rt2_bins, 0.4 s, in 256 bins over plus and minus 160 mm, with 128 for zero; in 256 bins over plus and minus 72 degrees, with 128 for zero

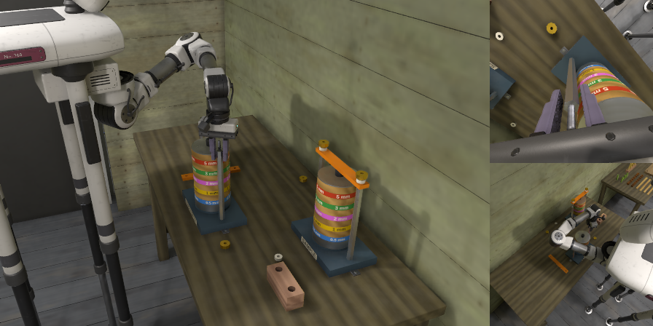R 471 -239 1026, 0 0 -100, -72 69 0, 26. Base. Camera -88 -1309 1673, 45 75 -49, 85 -52 0

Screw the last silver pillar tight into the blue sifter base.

0 128 128 128 128 128 211 194 128 128 128
